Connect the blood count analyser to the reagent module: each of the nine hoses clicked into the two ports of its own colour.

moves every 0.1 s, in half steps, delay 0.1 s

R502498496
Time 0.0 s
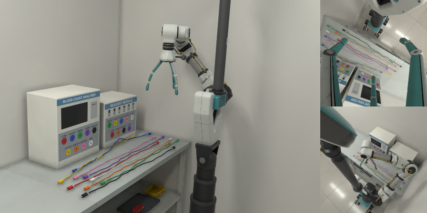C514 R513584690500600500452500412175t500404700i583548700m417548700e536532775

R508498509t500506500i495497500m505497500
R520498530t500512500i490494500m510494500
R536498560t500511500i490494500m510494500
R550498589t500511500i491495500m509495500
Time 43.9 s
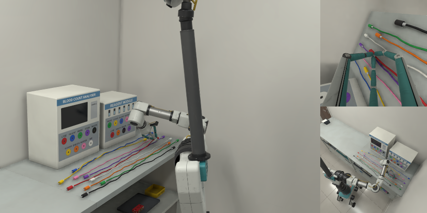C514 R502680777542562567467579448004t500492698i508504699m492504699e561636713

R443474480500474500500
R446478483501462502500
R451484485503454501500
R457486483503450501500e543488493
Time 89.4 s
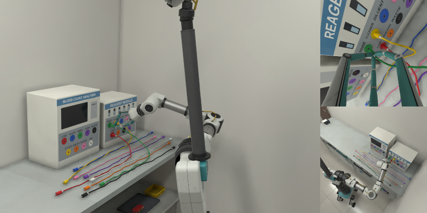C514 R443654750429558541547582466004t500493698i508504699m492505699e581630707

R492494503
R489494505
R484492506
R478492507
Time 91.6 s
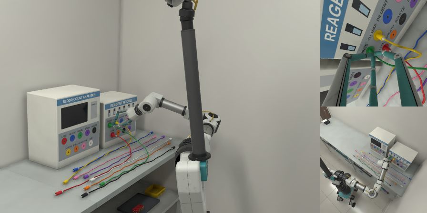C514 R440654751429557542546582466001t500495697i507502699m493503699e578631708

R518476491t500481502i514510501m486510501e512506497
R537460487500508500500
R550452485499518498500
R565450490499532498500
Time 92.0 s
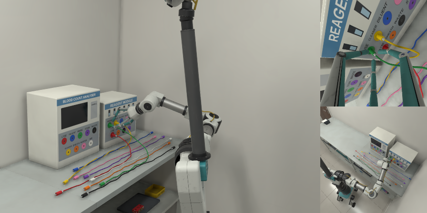C514 R443651751430557543546582465036t500475700i521512700m479512699e580631708

R576456495499542498500
R587468504499548498500
R592482508499550498500
R591496514499552498500
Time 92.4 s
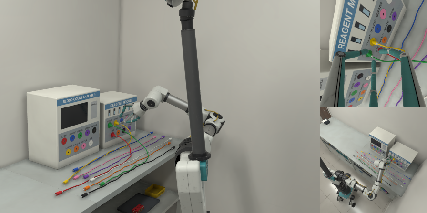C514 R456645751442558556538581455038t500475700i522513700m478513699e584628706

R590508516498552497500e514492493
R587520519499552496500
R587528521499552496500
R585536523499552496500
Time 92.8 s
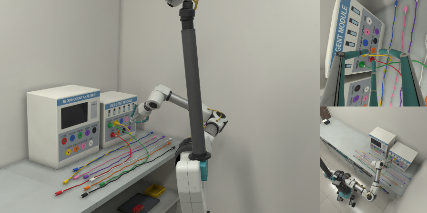C514 R472647755461560570524580445038t500475700i522513700m478513699e586627704

R580538523499552498500
R578544523499552498500
R576546524499552498500
R574550525498552497500
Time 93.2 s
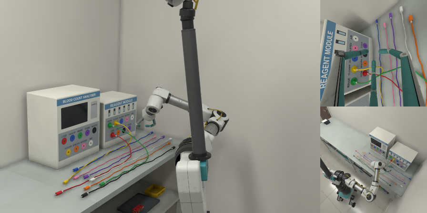C514 R484653759480560577511580440038t500475700i522513700m478513699e587625704

R573552526498554497500
R571554527498554497500
R569554528501552497500
R569556528501552497500e473512513
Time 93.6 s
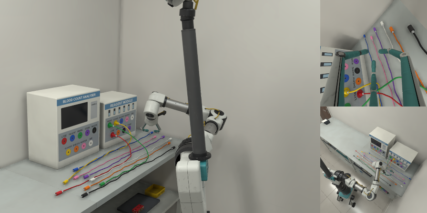C514 R499663765507562578492579439038t500475700i522513700m478513699e583625705

R568558529499552498500
R563560533499552498500
R561562534498550497500
R556560533499536498500
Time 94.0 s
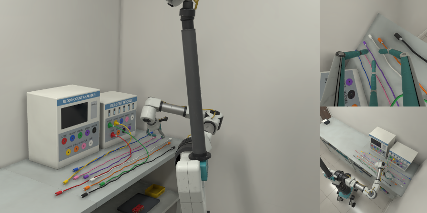C514 R510671769527562574477579443038t500475700i522513700m478513699e580626707

R546554529499520498500
R532538522500508500500
R521524513
hold
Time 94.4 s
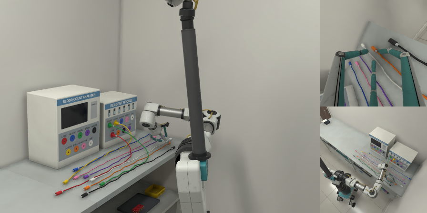C514 R519681774539562568469579446038t500475700i522513700m478513699e579627708

hold
R502498499
hold
hold
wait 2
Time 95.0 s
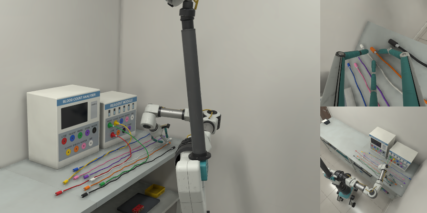C514 R520683775539562568469579446038t500475700i522513700m478513699e579626708

R510508515t500506500i495497500m504497500
R519520528t500510500i491495500m509495500
R521526532t500504499i494497499m505497499
R516526520t500501500i499499500m501500500
R508520509i500499500m499500500
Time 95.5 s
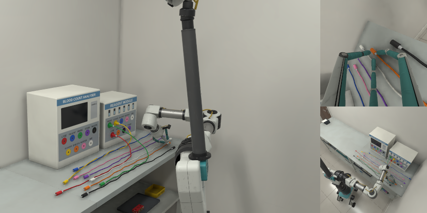C514 R522686779540562568469579446022t500483699i515509699m485509699e579626707

R504514502t500505499i495497499m505497499
R504508502t500502500i498499500m501499500
R505504504t500501500i498499500m501499500
R506500506t500505499i494497498m505497498
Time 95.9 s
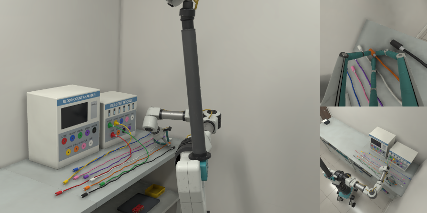C514 R523689780539562568469579447017t500484699i512507699m487507698e579626707

Rt500510497i488494496m511494496
Rt500510497i488494496m512494496
R501496497t500495502i506504502m496503503
Rt500493502i508505502m495504503
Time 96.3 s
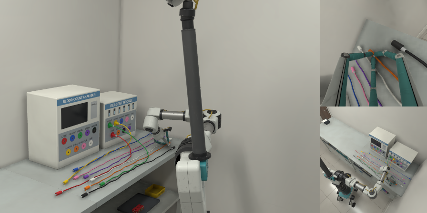C514 R523689781539562568469579446006t500490698i507504698m491504697e580626707

Rt500493503i508505503m495504503
Rt500499501i504503502
hold
Rt500502499m498503501
hold
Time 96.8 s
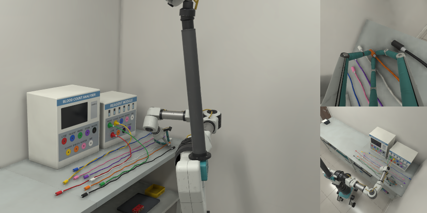C514 R523689781539562568469579447016t500485700i513507700m487506700e580626707

R501502497t500506499i496499500m505498500
Rt500505500i495498500
R501504497t500505500i495498500m506498500
Rt500499500i495498500m501500500
Rt500503499i497499499m504499499
R502500499t500508497i493497497m509496496
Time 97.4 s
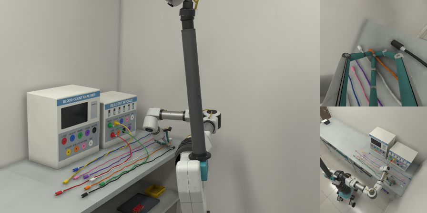C514 R523689781539562568469579447007t500489700i509503699m491503700e579626707

R502496499t500509497i492497496m511496496
Ri491496496
R503492498
R502490496t500509497i490495496m511495495
R501478494t500509497i489494496m513494495
R500462493t500510497i487494495m514493494
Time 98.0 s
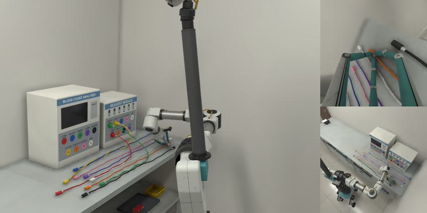C514 R523689781539562568469579446005t500491699i508504699m492504699e580626707

R498452489e500504500
R497452488e498506501
R495462489502500499500t500509497i486493494m514492494e497508502
R497476492
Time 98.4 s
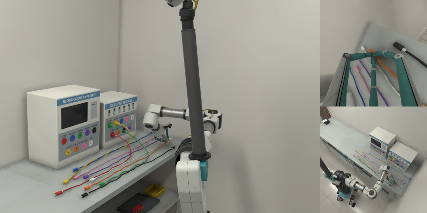C514 R522683780539562568469579446004t500492698i508504699m492504699e580626707

hold
hold
hold
hold
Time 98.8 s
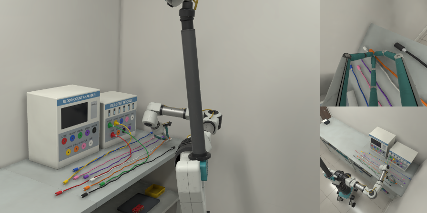C514 R522680779540561568470579447004t500492698i508504699m492504699e580626707

hold
hold
hold
R499498496
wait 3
R486486493
R466476489500498500500
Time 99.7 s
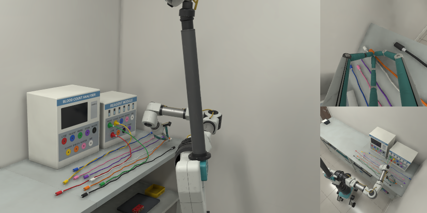C514 R521680779540561568470579447004t500492698i508504699m492504699e580626707

R442472493500488500500
R431474498501478502500
R433480504501466502500
R442484503501456502500
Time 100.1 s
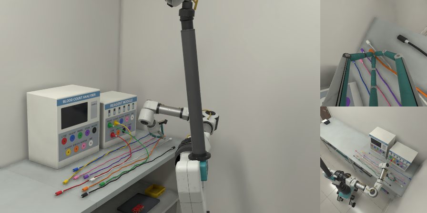C514 R512677779535561571473579445004t500492698i508504699m492504699e576628709

R449488503503450501500
R453488502504448502500
R454490500504448502500
R453490498501448502500e544490480
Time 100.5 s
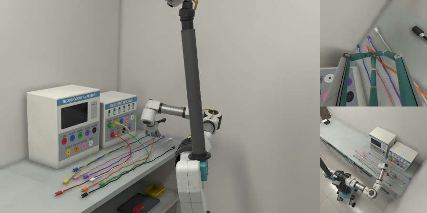C514 R501675781511560579490580440004t500492698i508504699m492504699e581625706

R453490495501448502500e546492479
R454490492501446502500e543494478
R453490488501446502500
R454490485501448502500
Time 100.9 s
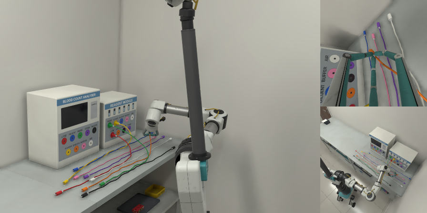C514 R492674780488560579508580441004t500492698i508504699m492504699e588623703

R454490482502448503500
R457490478502448503500
R460490476502448503500
R459490472501446502500
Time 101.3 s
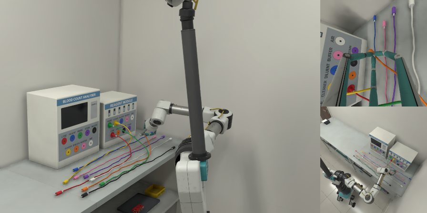C514 R484673777468559574522581445004t500492698i508504699m492504699e593622700

R461490471501446502500
R463490470501446502500
R464490468501448502500e518508491
R462490468502448503500e512520497
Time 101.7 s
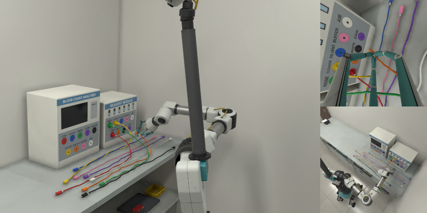C514 R475672771445559559538581455004t500492698i508504699m492504699e598621696

R458490470502450503500
R453492473504452502500
R443492480504466502500
R439496488501480502500
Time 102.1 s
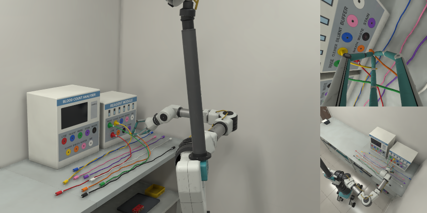C514 R466671766431557544547582468004t500492698i508504699m492504699e598625697

R448498494
R464498497
hold
hold
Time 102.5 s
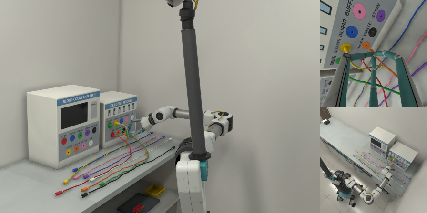C514 R459672766429557541548582469004t500492698i508504699m492504699e593626701

R498496497
hold
R501496497
hold
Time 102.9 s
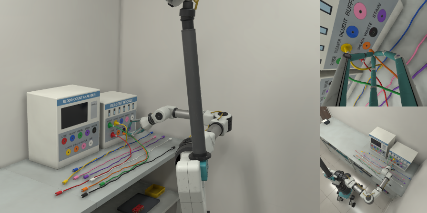C514 R459672766429557541548582469004t500492698i508504699m492504699e593626701

hold
hold
hold
hold
